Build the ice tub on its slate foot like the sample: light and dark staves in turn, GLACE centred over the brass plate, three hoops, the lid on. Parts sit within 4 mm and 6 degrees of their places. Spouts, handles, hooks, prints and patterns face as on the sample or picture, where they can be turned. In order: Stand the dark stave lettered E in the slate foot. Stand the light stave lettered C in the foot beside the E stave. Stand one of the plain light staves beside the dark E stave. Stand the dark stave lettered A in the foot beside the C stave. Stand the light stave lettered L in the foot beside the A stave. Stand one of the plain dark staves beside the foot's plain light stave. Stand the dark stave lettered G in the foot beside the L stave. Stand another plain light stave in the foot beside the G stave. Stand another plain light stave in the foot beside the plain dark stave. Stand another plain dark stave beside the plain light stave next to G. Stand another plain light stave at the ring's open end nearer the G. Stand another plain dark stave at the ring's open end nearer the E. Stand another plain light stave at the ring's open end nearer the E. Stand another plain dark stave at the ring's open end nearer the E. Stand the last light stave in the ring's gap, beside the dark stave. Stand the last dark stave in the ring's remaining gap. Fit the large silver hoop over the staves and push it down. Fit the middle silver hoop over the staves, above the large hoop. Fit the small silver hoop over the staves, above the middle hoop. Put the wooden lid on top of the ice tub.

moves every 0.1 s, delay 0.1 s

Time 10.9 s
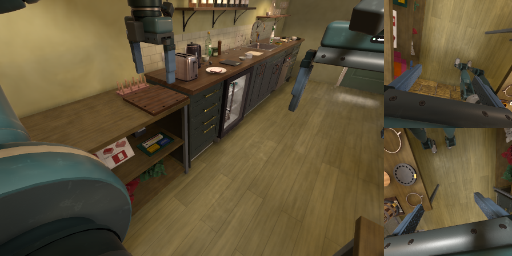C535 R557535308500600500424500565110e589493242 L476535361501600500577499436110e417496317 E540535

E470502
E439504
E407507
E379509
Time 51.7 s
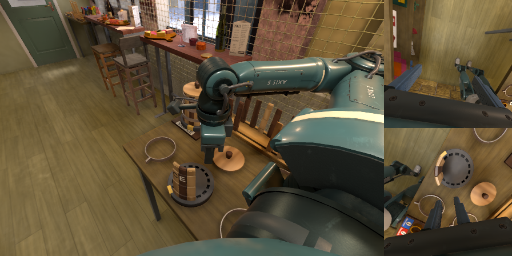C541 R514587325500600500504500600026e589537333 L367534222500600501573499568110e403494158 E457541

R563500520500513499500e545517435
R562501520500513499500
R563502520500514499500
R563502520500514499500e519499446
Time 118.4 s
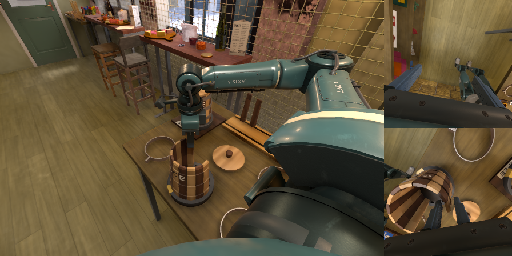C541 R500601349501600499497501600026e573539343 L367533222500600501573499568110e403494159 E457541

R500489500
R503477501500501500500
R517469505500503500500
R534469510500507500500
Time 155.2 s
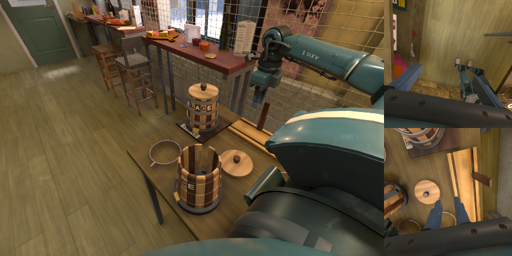C541 R562586385500600499573501569026e600538321 L367532222500600501573499568110e403493159 E457541

R539516541
R528524530
R516529519
R507528509
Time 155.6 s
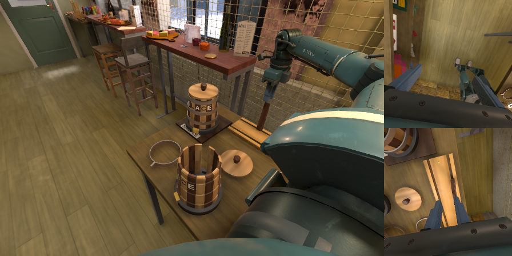C541 R578592401500600499574501567026e594538328 L367532222500600501573499568110e403493159 E457541

R501522503
R499513500
hold
hold
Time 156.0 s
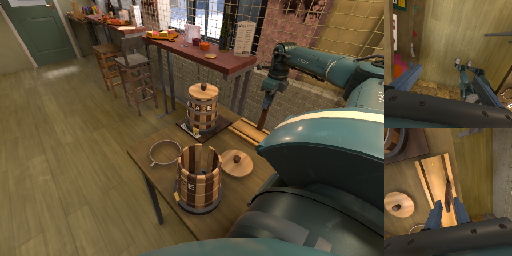C541 R580602403501600499574500567026e592539330 L367532222500600501573499568110e403493159 E457541

hold
R500500501500500500474
hold
R500500500
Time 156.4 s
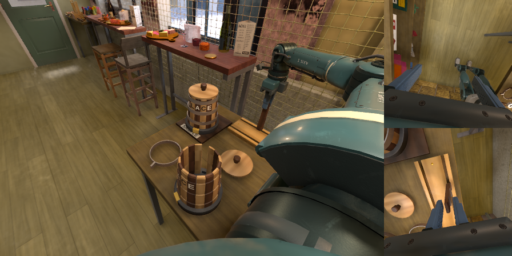C541 R580602403501600500574500567017e592539330 L367532222500600501573499568110e403493159 E457541

hold
hold
hold
R500494500
R500485500
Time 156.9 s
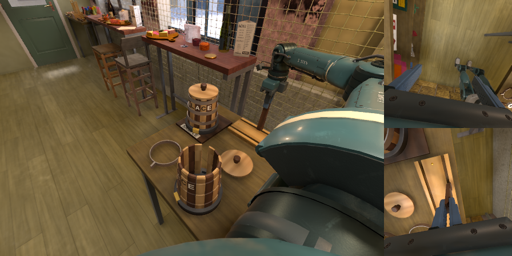C541 R580602403501600500574500567007e592539330 L367532222500600501573499568110e403493159 E457541

R494474496
R484466488500499500500
R472470479500496500500
R460484470499493500500
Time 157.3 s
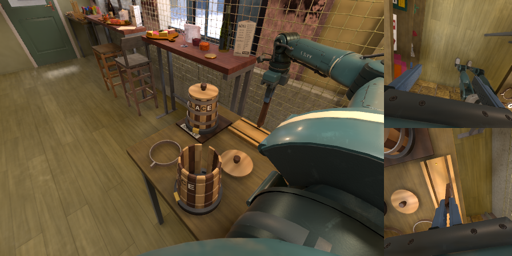C541 R577592401501600500573499568007e594538328 L367532222500600501573499568110e403493159 E457541

R452496464499491500500e510502490
R449501462499489500500e507503493
R449502462499488501500e503501498
R449502462499488501500e499499502
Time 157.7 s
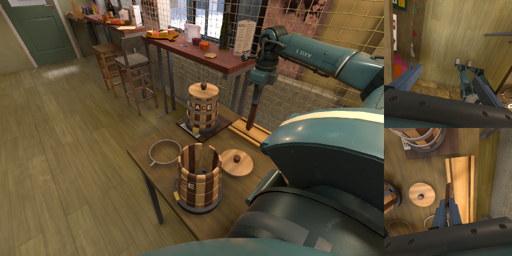C541 R558587387501600500564499577007e598537324 L367532222500600501573499568110e403493159 E457541

R448503461499488501500e495500506
R447503461500487500500
R448503461500488500500
R451504460499489501500
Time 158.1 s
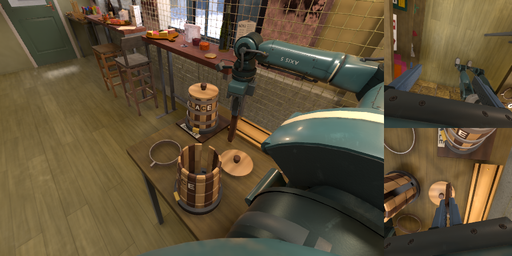C541 R536588370501600500549499587007e595538326 L367532222500600501573499568110e403493159 E457541

R455506458499491501500
R463509458499494500500
R474510464499496500500e487499512
R485509474e493498507
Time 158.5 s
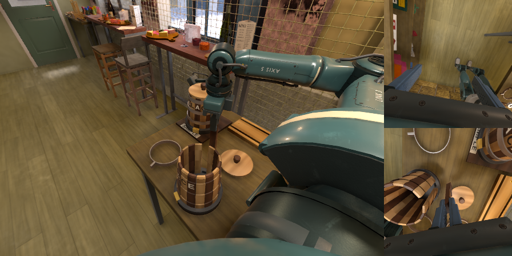C541 R517591352501600500537500593007e588538333 L367532222500600501573499568110e403493159 E457541

R492507482e496499504
R495506486e498501503
R496504490e498501503
R498502495e499501502
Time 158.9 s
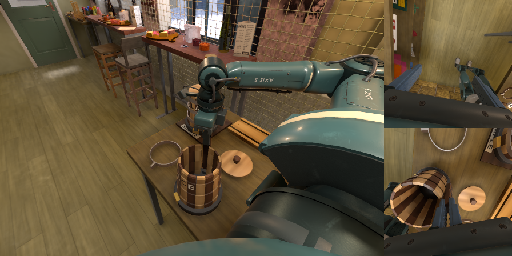C541 R512595343501600499536501593007e586539335 L367533222500600501573499568110e403494159 E457541

Re500500501
hold
hold
R499500499
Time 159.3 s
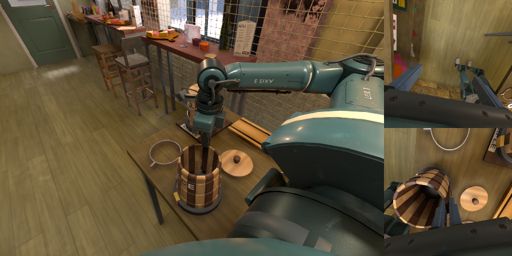C541 R512595342501600499535501593007e586539335 L367532222500600501573499568110e403493159 E457541

R499501498
R499502498
R500503499
R500505500
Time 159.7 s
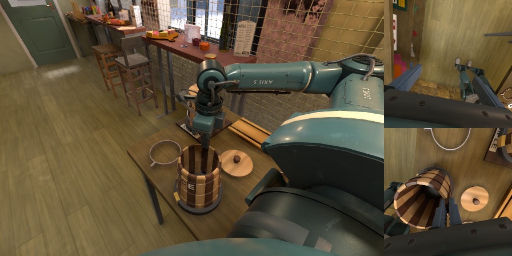C541 R511595341501600499536501593007e585539336 L367532222500600501573499568110e403493159 E457541

R500506500
R500506500
R500506500
R500505500
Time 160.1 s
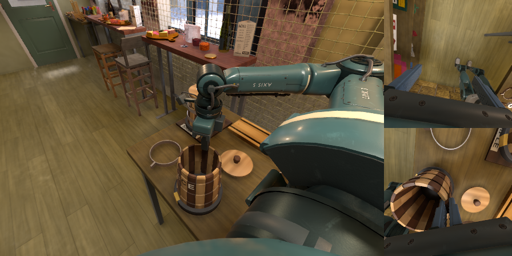C541 R511598341501600499536501593007e585539336 L367532222500600501573499568110e403493159 E457541

hold
hold
hold
R500506500
R500510500
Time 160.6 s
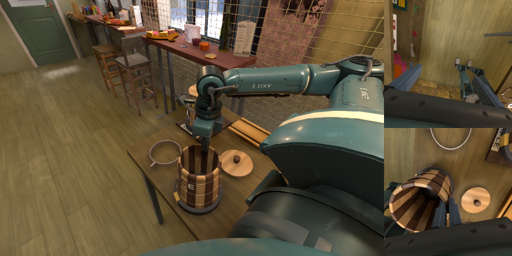C541 R511599341501600499536501593007e585539336 L367532222500600501573499568110e403493159 E457541

R500509500
R500505500500500500519
R500502501
R500500501
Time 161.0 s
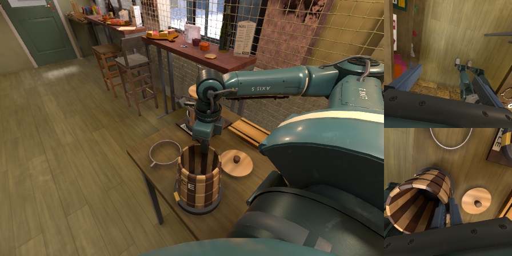C541 R511601341501600499536500593013e585540336 L367532222500600501573499568110e403493159 E457541

R500497500
hold
hold
hold
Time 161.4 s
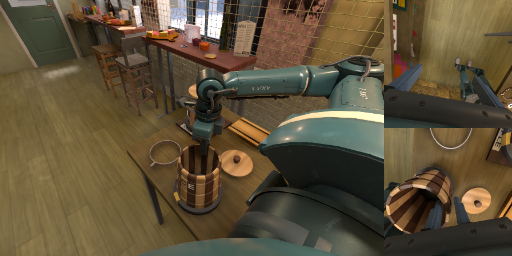C541 R511600341501600499536500593026e585540336 L367532222500600501573499568110e403493159 E457541

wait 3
L499502497500499500500
L499505493500497500500
L498509489501495499500
L498513485501493499500e501512486
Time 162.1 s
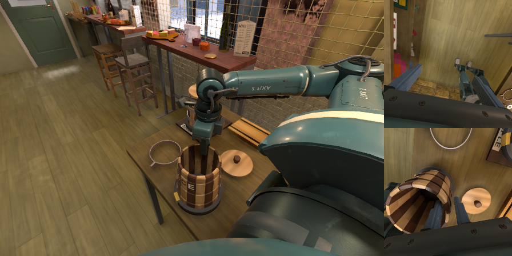C541 R511600341501600499536500593026e585540336 L366534220500600501571499570110e403494157 E457541

L499517483501492498500e502515483
L500522482502491497500e501520481
L501527483502491497500e500525480
L504532485502491496500e499530480
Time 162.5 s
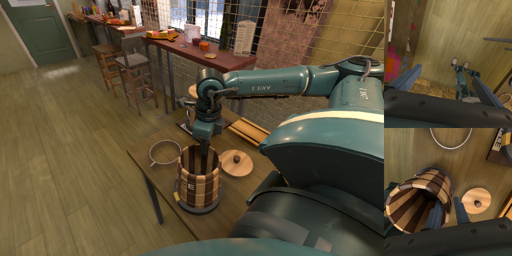C541 R511600341501600499536501593026e585540336 L366542213504600504562495578110e404501150 E457541

L507535490503491496500
L511538498503493495500
L515540506503495495500e492539492
L519539514502497495500e489542497
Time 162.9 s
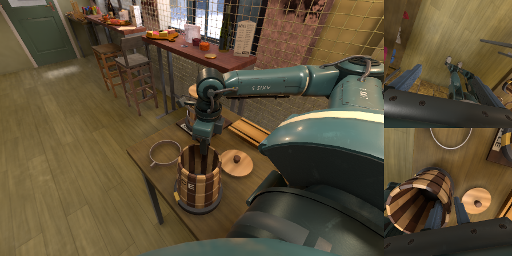C541 R511600341501600499536500593026e585540336 L370558211510599509552487585110e402515143 E457541

L522537522503499495500e486543504
L527534529503501496500e484540510
L531529535503504498500e483539515
L534524538503506499500e481535522
